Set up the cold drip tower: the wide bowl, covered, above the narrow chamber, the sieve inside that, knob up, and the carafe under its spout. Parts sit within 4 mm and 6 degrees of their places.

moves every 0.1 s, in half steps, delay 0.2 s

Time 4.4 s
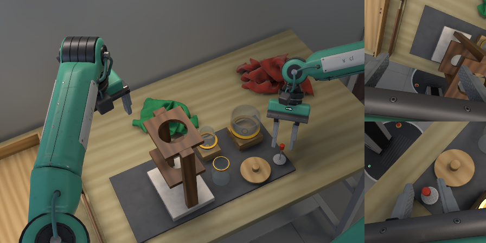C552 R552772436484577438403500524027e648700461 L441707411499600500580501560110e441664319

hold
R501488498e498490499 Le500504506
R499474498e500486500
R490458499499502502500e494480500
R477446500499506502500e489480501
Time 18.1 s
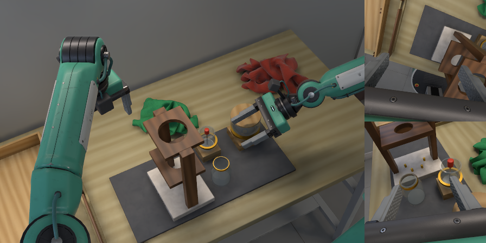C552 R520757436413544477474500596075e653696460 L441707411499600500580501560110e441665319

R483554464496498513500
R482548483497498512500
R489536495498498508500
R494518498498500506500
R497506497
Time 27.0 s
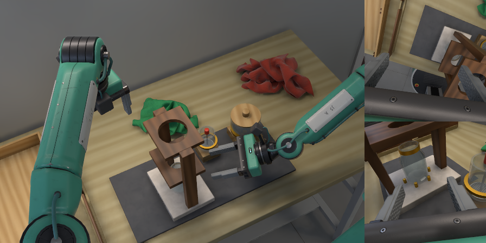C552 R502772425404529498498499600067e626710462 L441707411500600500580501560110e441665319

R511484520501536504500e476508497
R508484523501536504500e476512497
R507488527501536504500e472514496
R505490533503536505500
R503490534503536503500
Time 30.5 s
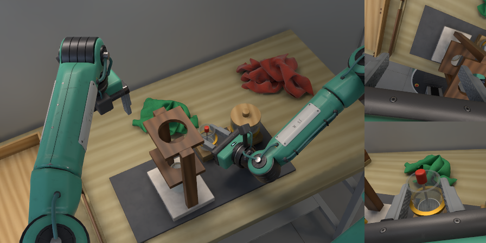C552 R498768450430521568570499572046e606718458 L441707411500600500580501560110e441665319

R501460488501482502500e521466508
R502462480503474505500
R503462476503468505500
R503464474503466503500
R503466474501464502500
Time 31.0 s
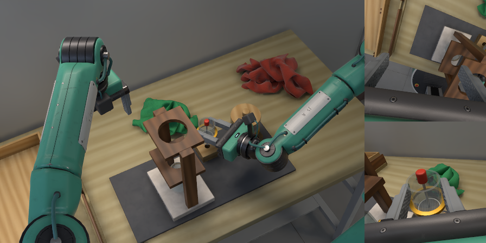C552 R498758447420519557558500581046e611710460 L441707411500600500580501560110e441665319

R504466472501464504500
R506464472503464505500
R506464472503464505500
R504466472501466504500
R504466470500466506500e535496501
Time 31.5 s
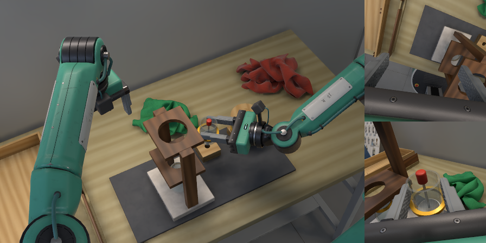C552 R498749440405516528528499596046e624703462 L441707411500600500580501560110e441665319

R502466469500464506500e535506499 Le502502509
R502466469501464504500e538520498
R502466469499464504500
R501468467499466504500
R500470469499468504500
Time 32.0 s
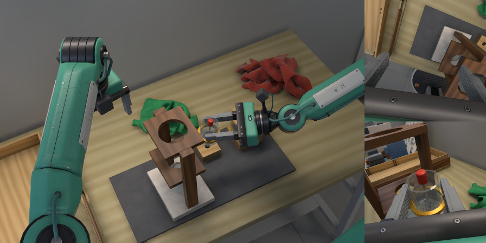C552 R499740432401512495495500600046e635703462 L441708411500600500580501560110e441665319

R501476475499474504500
R502484486499484502500
R502490492501492502500
hold
hold
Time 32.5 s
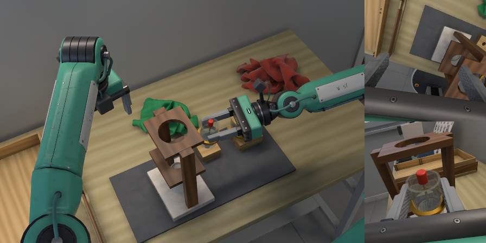C552 R499735426404510473473500596046e641718461 L441707411500600500580501560110e441665319

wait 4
R501496496
hold
R501498496
hold
hold
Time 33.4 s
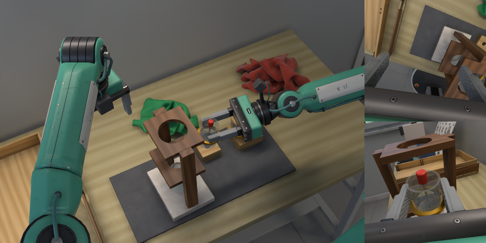C552 R499735425404509472472500596046e641720460 L441707411500600500580501560110e441665319

R491498493
R480498488
R471498484
R466498480
R458498478
R453496476
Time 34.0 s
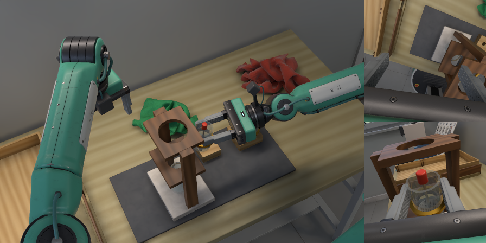C552 R494735423404509472472500596046e636718461 L441707411499600500580501560110e441665319

R453496476
R455498477
R462498481
R473502486
R486510492
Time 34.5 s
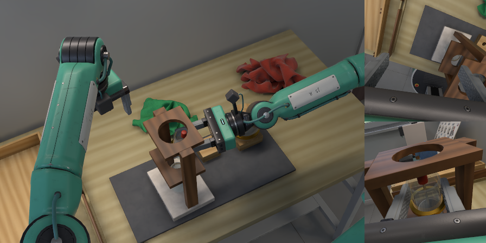C552 R481735417404509472472500596046e621713462 L441707411500600500580501560110e441665319

R495520495
R501522498500500500500
R502522499
R504520499
R505518497
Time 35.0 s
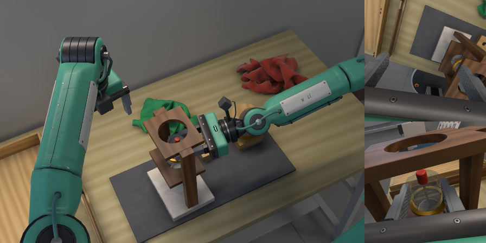C552 R478740416404510472472500596046e616716461 L441707411500600500580501560110e441665319

R501518496502500494500
R497520495504500487500
R493528494505498481500
R493538496505498481500
R495542496502500484500
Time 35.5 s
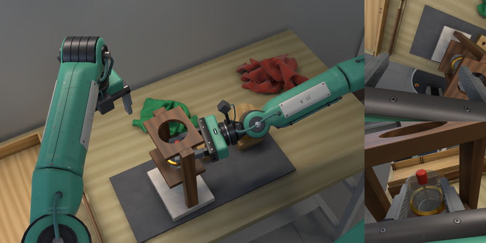C552 R478743416405513473472499596046e615715460 L441707411499600500580501560110e441665319

R494540498
hold
hold
hold
R497514497
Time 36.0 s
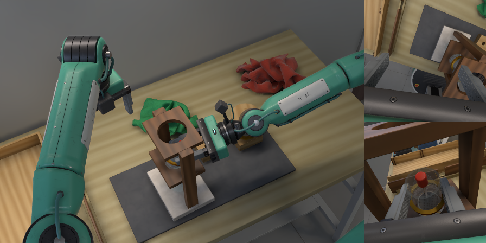C552 R478745416406518472472501596047e613711461 L442707411499600500580501560110e441665319

R501502498505500495500
R499494496507500491500
R501488496506500487500
R501484496506500485500
R504484499505500483500
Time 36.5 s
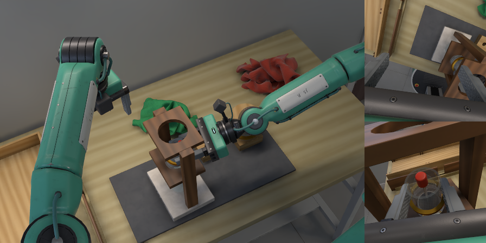C552 R478745416407523472472500596046e612705461 L441708411500600499580501560110e441666319

R504484499505500483500
R504488501506500485500
hold
R502496499
hold
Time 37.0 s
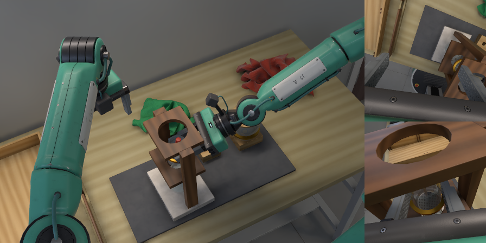C552 R478742416411536474472500596046e606681457 L441707411500600500580501560110e441665319

hold
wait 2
R502500501
R500504500499500502500
R500506500
R502506499499500502500
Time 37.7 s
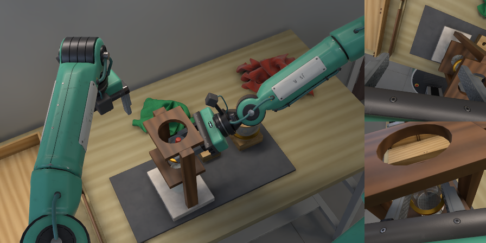C552 R478742417411537474472499596046e606680457 L441707411500600500580501560110e441665319

R504506499
R504506499
R504504499
R502504499
R501506498501500496500
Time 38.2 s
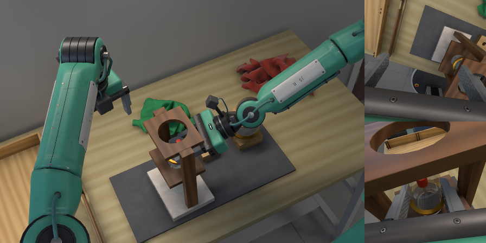C552 R478744417411536474472500596046e606683458 L441707411500600500580501560110e441665319

R499508498502500492500
R497508495502500492500
R499510496503500490500
R499510498503500490500
R499510498505500491500
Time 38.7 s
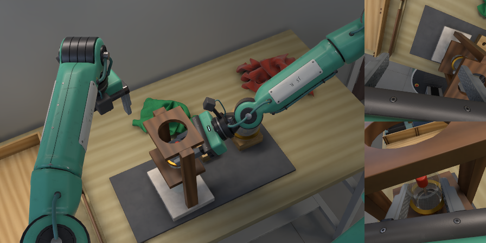C552 R477747417412541474471500596046e603681456 L441707411500600500580501560110e441665319

R500510500502502492500
R500508500502502494500
R502506499
hold
hold
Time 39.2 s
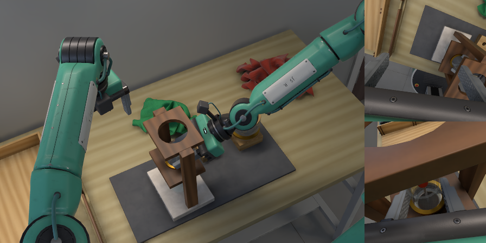C552 R477750417415548476472500596046e598674453 L441707411500600500580501560110e441665319

R502498499
R501498498500500500512
hold
R502498499
hold
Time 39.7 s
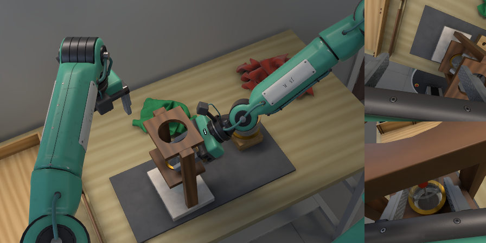C552 R477750416416548476472499596058e598674453 L441707411500600500580501560110e441665319

hold
R510498501
R522498504
R540496513
R559494521
R566490523
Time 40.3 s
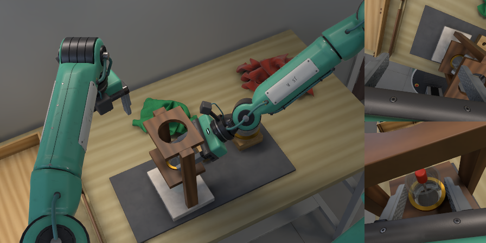C552 R479750417416548476472499596059e599674453 L441707411500600500580501560110e441665319

R568490525
R570492532
R574496539499500502540
R576500554496500505540
R575504567495500509540
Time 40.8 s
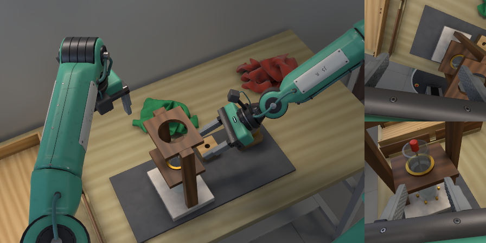C552 R495749424416548476472499596058e618674458 L441707411500600500580501560110e441665319

R575508575497500510500
R572510578497502510500
R572510578497502512500
R572510576497500512500
R571516572497500512500
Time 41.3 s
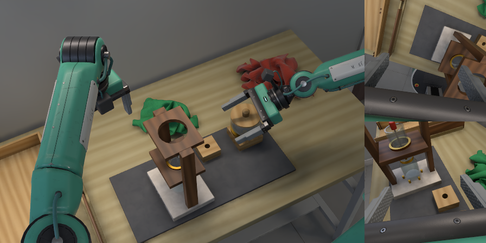C552 R517751444412540475473500596107e651697460 L441707411500600500580501560110e441665319

R569524567496500513500
R560534552496500513500
R549542534497500512500
R533540517498500508500
R517532505498500506500e507520491
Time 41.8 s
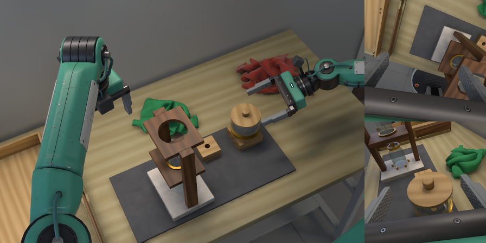C552 R535758461408530474473500596107e672720452 L441707411499600500580501560110e441665319

R506518500e499510498
hold
hold
R501498496
hold
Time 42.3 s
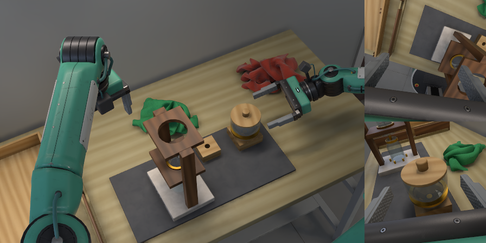C552 R539764463407526474473500596107e675725449 L441707411499600500580501560110e441665319

R495500496
R487504494
R474510489
R463516485
R463514485502498501500
R468512487
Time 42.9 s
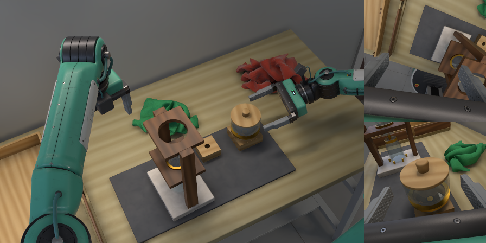C552 R535766462407526474473500596107e672726450 L441707411499600500580501560110e441665319

R474510491
R475508491
R480506490
R483506493
R489504495
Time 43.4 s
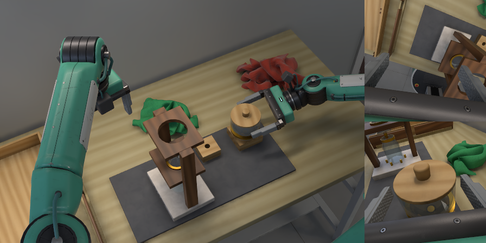C552 R527769459407526473472500596107e665730452 L441707411499600500580501560110e441665319

hold
hold
R502498499500500500472
hold
hold
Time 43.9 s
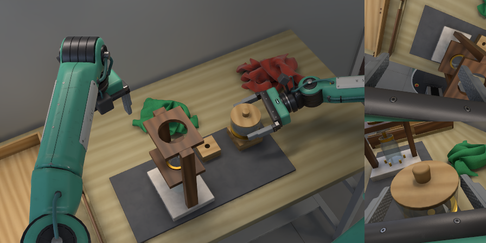C552 R525770459407526473472500596107e663732452 L441707411499600500580501560110e441665319

hold
R501494498
R501482498
R499464498
R497448495
R493432490
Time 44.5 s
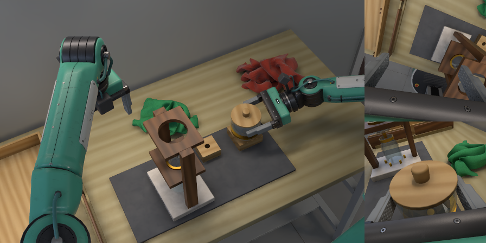C552 R525769459407526473472500596086e663731453 L441707411499600500580501560110e441665319

R483414481
R473404472499500502500e480440519
R465400463499500504500
R461404460499500504500
R460404458499500504500
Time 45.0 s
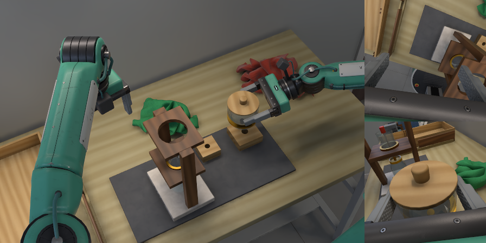C552 R521750455407526473472500596086e662719456 L441707411499600500580501560110e441665319

R460404458499500504500
R460404458499500504500
R460406456499498504500
R459406453500498506500
R453410452500500506500
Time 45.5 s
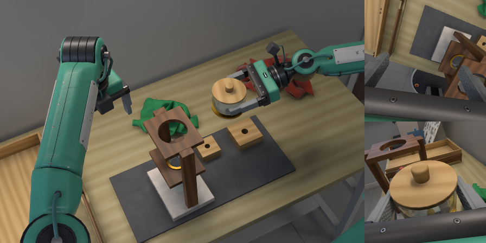C552 R510725445406522473472500596086e654702460 L441707411499600500580501560110e441665319

R446420448499500504500
R439430444499500504500
R432448439499502504500
R427466436499500504500
R428488438499500504500
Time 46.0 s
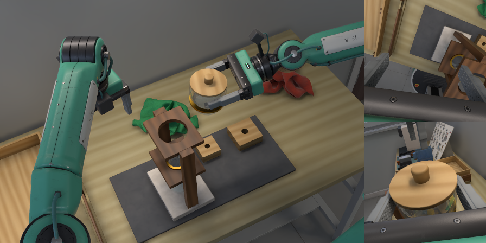C552 R496703431406518472471500596086e639682460 L441707411499600500580501560110e441665319

R438502445499500504500
R458506463
R477506479
R493500490
hold
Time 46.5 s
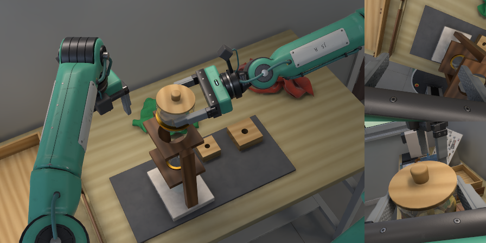C552 R478701417405516472472500596086e618674458 L441708411500600500580501560110e441665319

R504496499
hold
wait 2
R504496499
hold
hold
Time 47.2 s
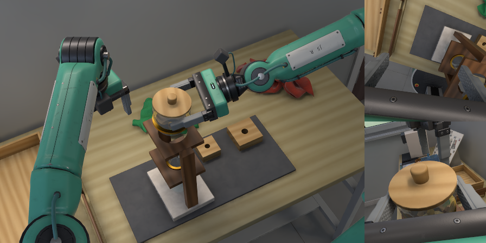C552 R477701416405516472472500596086e616674457 L441707411500600500580501560110e441665319

hold
R502498499
R502502499
R502506499499500502500
R502508499
R502510499
R502508499
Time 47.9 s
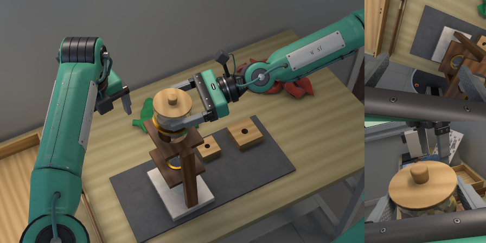C552 R477702416405515472472500596086e616675458 L441707411500600500580501560110e441665319

R502508499
R504508499
R504508499499502502500
R502508499
R502510499
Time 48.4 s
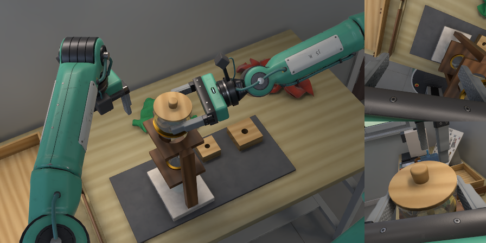C552 R477705416405515472472500596086e616678459 L441707411500600500580501560110e441665319

R502508499
R504506499
R504506499
R506506500
R504506499502500499500
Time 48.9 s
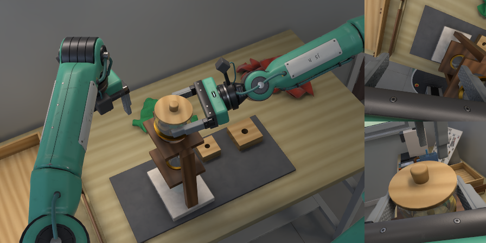C552 R477708417405514473472500596086e616681459 L441707411500600500580501560110e441665319

R501506498503500497500
R499506498502500492500
R497506495503498488500
R497506495503500488500
R497506497503500490500
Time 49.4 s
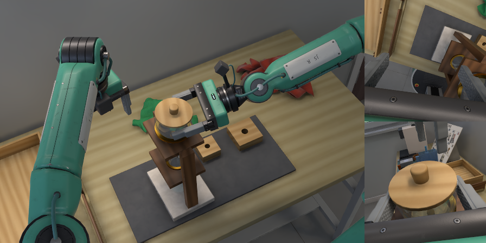C552 R477711417405518473472500596086e615679459 L441707411500600500580501560110e441665319

R499504498502500492500
R502502499
hold
hold
hold
